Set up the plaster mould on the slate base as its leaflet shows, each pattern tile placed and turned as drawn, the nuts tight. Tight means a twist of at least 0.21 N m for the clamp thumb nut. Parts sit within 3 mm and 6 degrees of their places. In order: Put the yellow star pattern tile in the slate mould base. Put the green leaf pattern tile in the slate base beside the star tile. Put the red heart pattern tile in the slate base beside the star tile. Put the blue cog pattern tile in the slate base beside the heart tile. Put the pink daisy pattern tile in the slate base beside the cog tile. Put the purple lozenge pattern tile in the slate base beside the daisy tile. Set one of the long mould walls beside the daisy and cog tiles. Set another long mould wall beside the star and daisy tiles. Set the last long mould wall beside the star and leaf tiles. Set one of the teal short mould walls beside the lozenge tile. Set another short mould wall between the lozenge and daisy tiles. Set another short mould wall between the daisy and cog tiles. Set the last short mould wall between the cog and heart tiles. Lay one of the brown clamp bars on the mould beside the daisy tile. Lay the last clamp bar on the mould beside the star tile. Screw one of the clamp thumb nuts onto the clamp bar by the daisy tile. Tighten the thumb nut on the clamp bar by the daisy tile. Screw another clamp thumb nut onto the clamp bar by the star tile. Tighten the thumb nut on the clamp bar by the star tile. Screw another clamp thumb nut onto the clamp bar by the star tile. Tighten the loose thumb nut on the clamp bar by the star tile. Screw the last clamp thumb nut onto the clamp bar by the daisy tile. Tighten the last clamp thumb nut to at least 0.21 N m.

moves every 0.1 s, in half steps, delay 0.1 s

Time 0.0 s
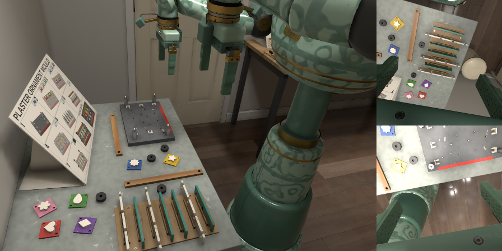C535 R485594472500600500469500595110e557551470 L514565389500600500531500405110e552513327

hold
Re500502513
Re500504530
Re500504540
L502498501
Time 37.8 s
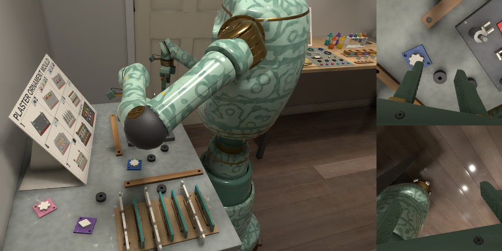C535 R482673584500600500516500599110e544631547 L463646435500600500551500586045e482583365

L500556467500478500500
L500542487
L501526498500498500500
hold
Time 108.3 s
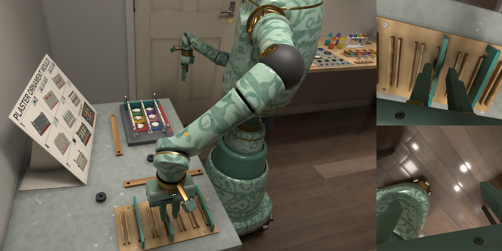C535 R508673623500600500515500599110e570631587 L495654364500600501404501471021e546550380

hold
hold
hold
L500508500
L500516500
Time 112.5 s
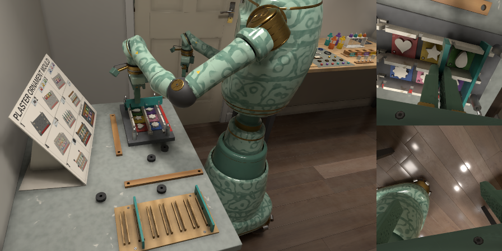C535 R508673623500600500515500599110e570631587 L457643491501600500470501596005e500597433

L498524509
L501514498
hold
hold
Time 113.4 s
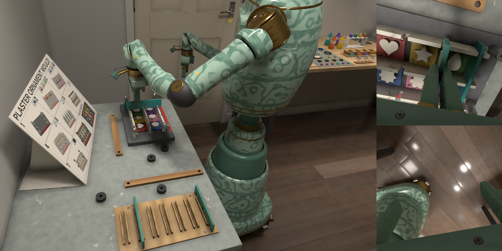C535 R508673623500600500515500599110e570631587 L456647494500600500470500596005e501600437

L500510500
L500510500
L500508500
L501508498
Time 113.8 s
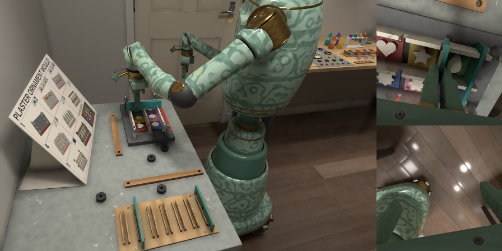C535 R508673623500600500515500599110e570631587 L456650494500600500470500596005e501601438

L501508498
L500510500
L500510500
L500510500
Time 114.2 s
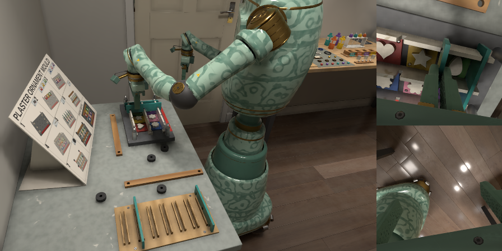C535 R508673623500600500515500599110e570631587 L456652494500600500470500596005e502602438

L502508501
L503508500
L501510498
L500510500
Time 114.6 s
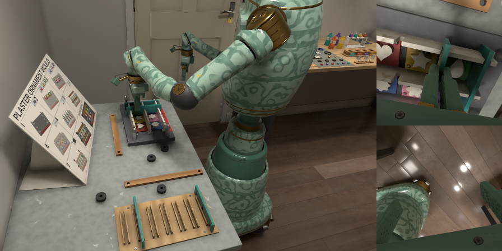C535 R508673623500600500515500599110e570631587 L456654494500600500470500596005e502603438

L500508500
L500508500
L500510500
L502510501
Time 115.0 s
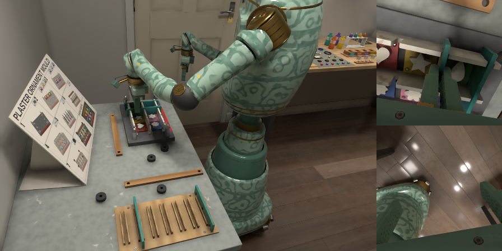C535 R508673623500600500515500599110e570631587 L456656494500600500470500596005e503604439

L503506500
hold
hold
L500504500498500499513
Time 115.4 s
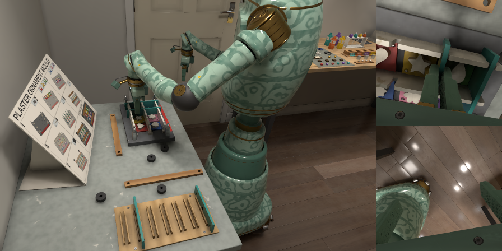C535 R508673623500600500515500599110e570631587 L456657494499600500470500596005e503604439

hold
hold
hold
L503488500
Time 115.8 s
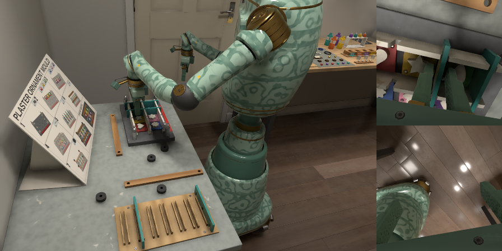C535 R508673623500600500515500599110e570631587 L456658494500600499470501596018e503604439

L503474500
L506452489500498500500
L513426473500494500503
L528428443500486500500
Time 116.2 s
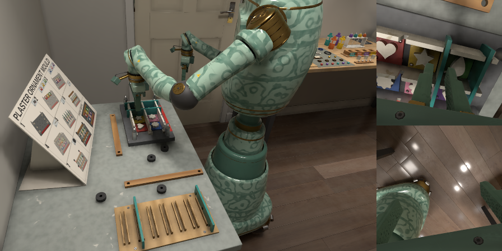C535 R508673623500600500515500599110e570631587 L457650493500600499469500595018e502602437

L543454417500476500500
L553476397500466497500e545480396
L557490393500460497500
L557498393498458499500
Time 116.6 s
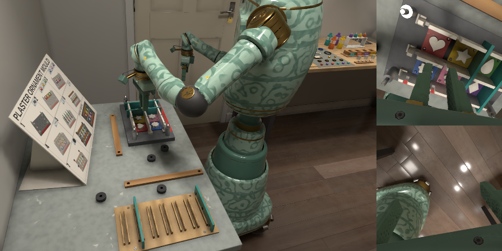C535 R508673623500600500515500599110e570631587 L466641474499600500451500587021e507596418

L558500391500458497500
L559500389500458497500
L558500391498456499500
L558500391498456499500
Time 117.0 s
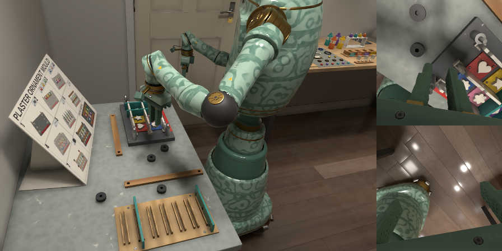C535 R508673623500600500515500599110e570631587 L479641451499600500426500568021e523588397

L558500391501458498500
L558498391501458498500
L558498391498458499500
L557498393498458499500
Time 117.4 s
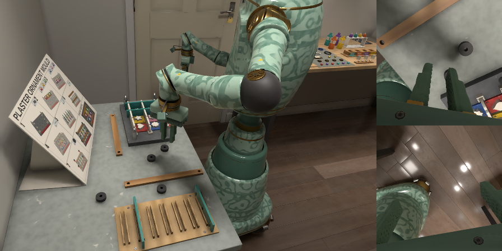C535 R508673623500600500515500599110e570631587 L492641428500600500409500541021e540566382

L556498394500458500500
L556498394500458500500
L556498394501458498500
L554498393501458498500
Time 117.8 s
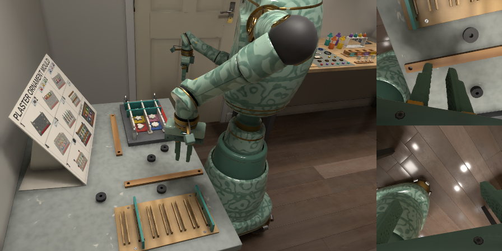C535 R508673623500600500515500599110e570631587 L504641405500600499401500510021e548537381

L555498391500456500500
L553506397500462500500
L553520402500468500500
L542538422498478499500
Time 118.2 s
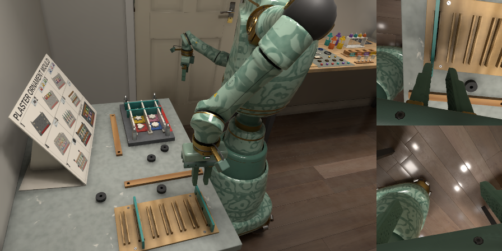C535 R508673623500600500515500599110e570631587 L516642382500600501402500480021e554526384

L529552449498488499500
L514552475498494499500
L503536492
L503520500
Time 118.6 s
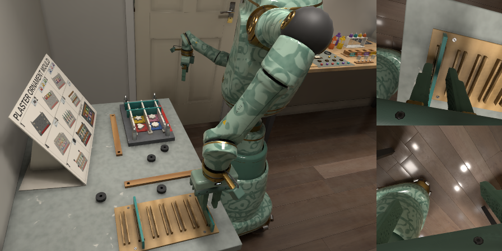C535 R508673623500600500515500599110e570631587 L521653372501600500404501471021e554533381

hold
hold
hold
L499508502
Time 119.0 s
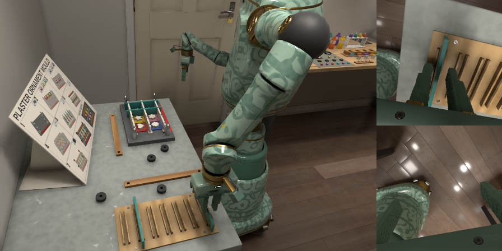C535 R508673623500600500515500599110e570631587 L522654372501600500404501471021e553535381

L500516500
L500522500
L500526500
L500522500
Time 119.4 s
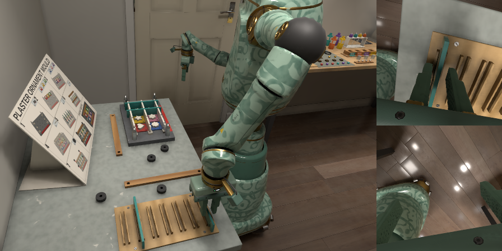C535 R508673623500600500515500599110e570631587 L522658372501600500404501471021e552537380

L500514500
hold
L500500500500500500479
hold
